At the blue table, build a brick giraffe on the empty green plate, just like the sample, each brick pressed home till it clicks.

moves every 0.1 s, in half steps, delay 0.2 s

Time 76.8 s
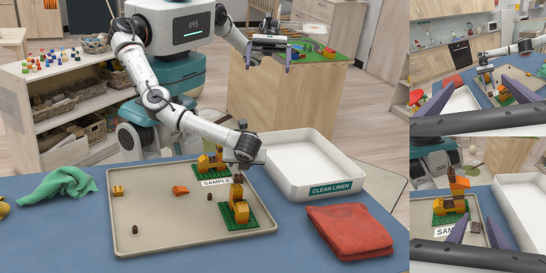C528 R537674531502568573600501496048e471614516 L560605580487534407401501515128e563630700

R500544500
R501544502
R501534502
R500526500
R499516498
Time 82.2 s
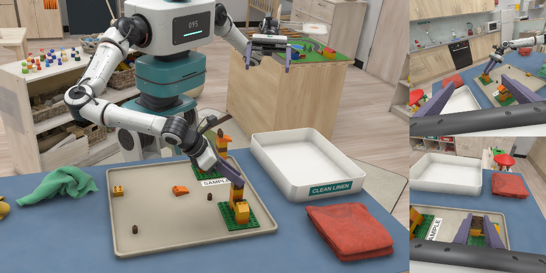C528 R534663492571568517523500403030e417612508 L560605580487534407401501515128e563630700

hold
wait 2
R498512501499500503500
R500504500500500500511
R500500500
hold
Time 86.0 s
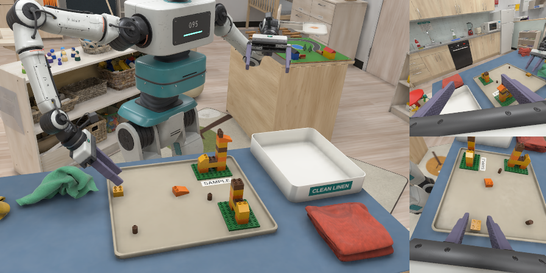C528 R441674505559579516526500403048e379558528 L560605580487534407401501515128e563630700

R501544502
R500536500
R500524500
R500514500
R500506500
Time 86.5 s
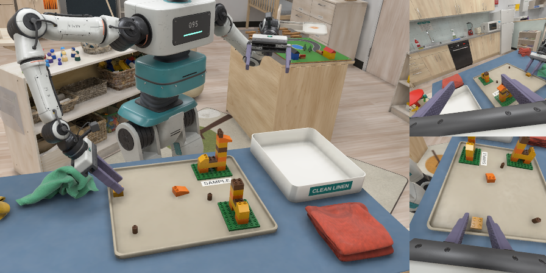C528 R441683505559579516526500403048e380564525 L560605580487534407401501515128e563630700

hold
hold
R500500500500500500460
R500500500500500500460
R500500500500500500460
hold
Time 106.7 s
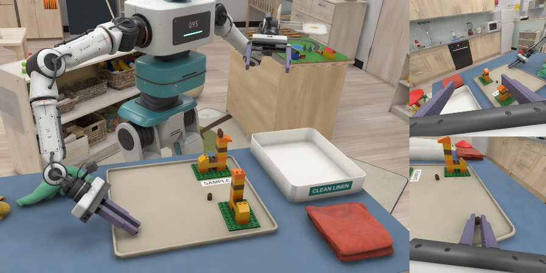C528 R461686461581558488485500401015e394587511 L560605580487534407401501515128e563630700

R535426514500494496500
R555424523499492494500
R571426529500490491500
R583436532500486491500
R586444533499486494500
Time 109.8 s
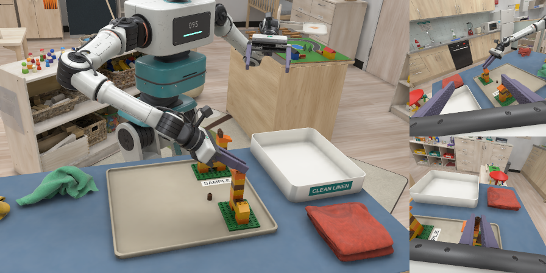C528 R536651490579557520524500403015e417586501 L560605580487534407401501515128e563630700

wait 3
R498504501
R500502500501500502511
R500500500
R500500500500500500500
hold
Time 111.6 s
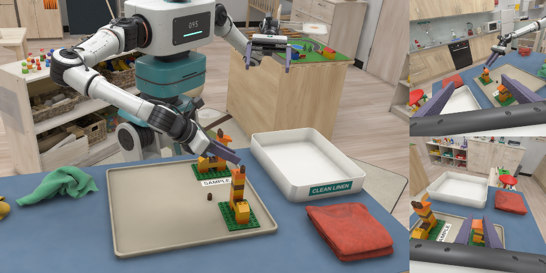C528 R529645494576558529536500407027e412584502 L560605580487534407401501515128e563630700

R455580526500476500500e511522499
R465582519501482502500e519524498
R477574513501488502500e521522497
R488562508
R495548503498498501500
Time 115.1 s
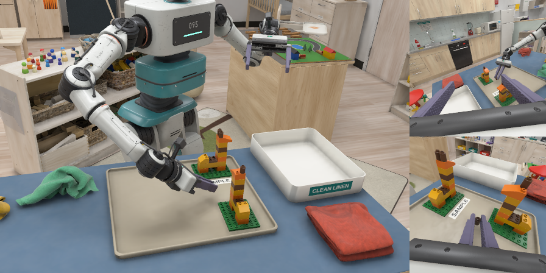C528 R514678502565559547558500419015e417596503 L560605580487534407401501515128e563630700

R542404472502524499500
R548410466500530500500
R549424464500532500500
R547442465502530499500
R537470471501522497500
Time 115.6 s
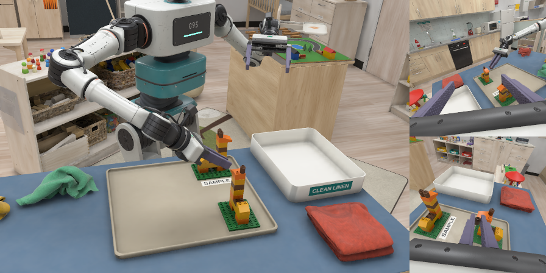C528 R524651495573559533541500409015e411585503 L560605580487534407401501515128e563630700

R525492482499514498500
R513500490500508500500
hold
hold
R498502501
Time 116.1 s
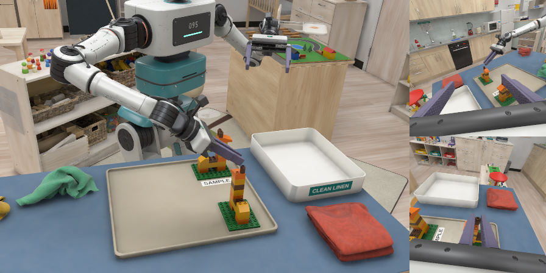C528 R532644489578559520524501403015e413582502 L560605580487534407401501515128e563630700

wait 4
R500512500
R500522500
R500524500
R500520500
R503516501
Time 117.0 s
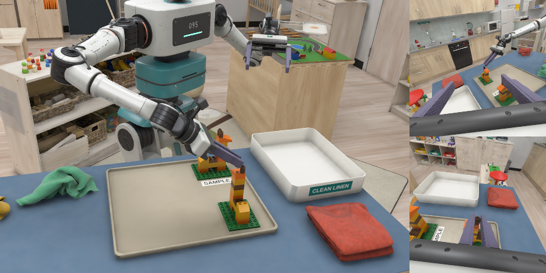C528 R532646489578559520524501403015e413583502 L560605580487534407401501515128e563630700

R504514500
R504510500
R500506500
R498508501
R498510501
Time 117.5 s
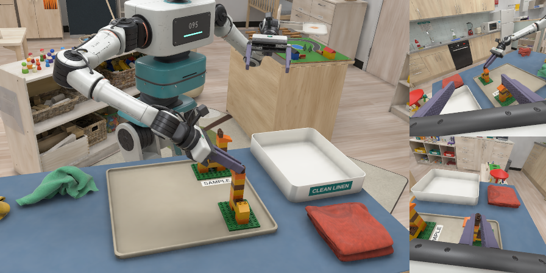C528 R533650489578559520524501403015e414585502 L560605580487534407401501515128e563630700

R498512501
R498510501
R498510501
hold
hold
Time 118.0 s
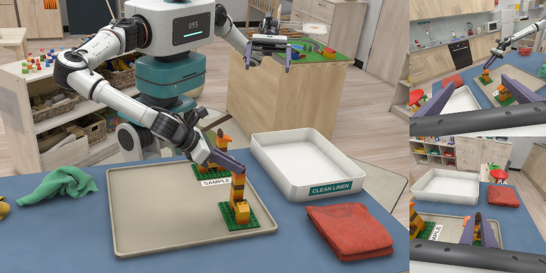C528 R533652489579558520524501403015e414586502 L560605580487534407401501515128e563630700

R500506500
R500502500500500500511
hold
R500500500
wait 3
R500482500
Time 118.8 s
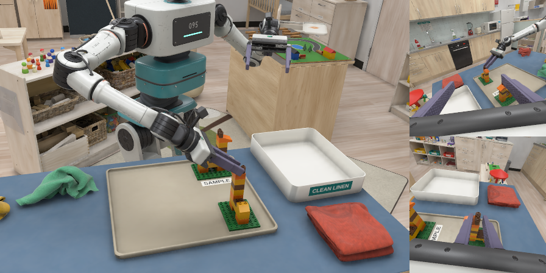C528 R533652489579558520524501403026e414586502 L560605580487534407401501515128e563630700

R497462499
R478458495
R456464490500500500540
R435470484500500500540
R423476481502498499540
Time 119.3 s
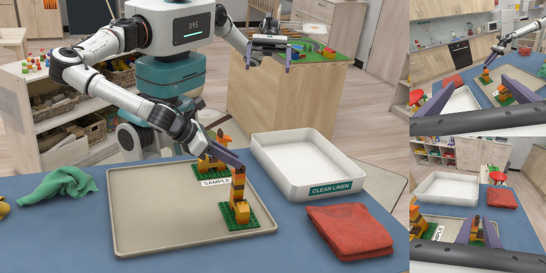C528 R529645488579559519524500403026e411583503 L560605580487534407401501515128e563630700

R416482477501498497540
R417488479499500498540
R431490484500500500540
R443492487500500500540
R456496490500500500540
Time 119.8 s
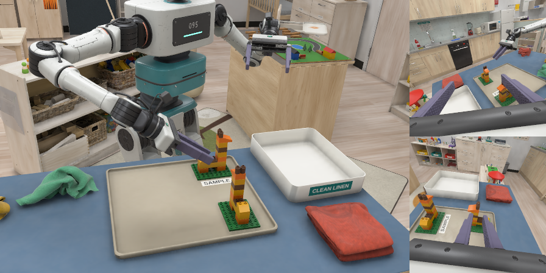C528 R508639483579558519524500403026e395582510 L560605580487534407401501515128e563630700

R467498491500498500533
R482498495
hold
hold
hold
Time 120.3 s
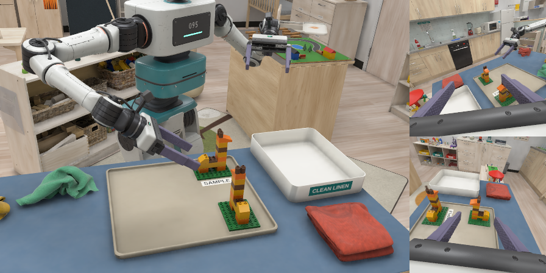C528 R499638481579557520524500403090e389581514 L560605580487534407401501515128e563630700

hold
hold
hold
hold
hold
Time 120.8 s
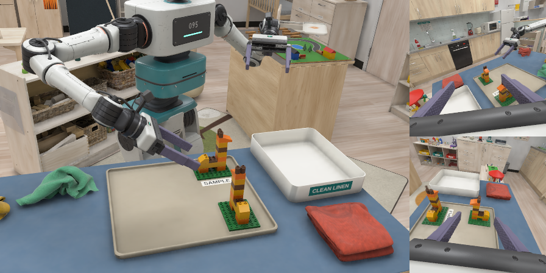C528 R499638481579558520524500403090e389581514 L560605580487534407401501515128e563630700

hold
hold
hold
hold
hold
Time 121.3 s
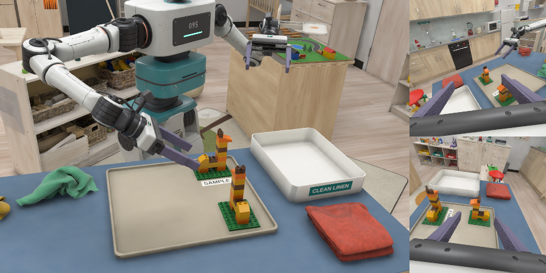C528 R499638481579558520524500403090e389581514 L560605580487534407401501515128e563630700

done
